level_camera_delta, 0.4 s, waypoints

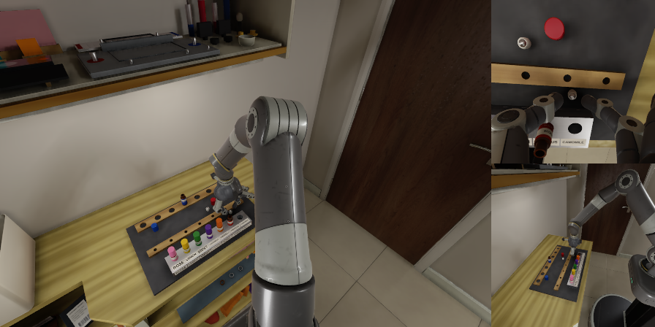R -68 790 633, 4 100 4, 77 -6 64, 27, tips 0 -27 175, 30 121 161, 0 23 177, -30 121 160. Base. Camera 841, 0 65 76, 100 0 0

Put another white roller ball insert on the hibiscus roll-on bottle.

R499515500500500500497t500502500i500503498m500498500r500503498 B501500499
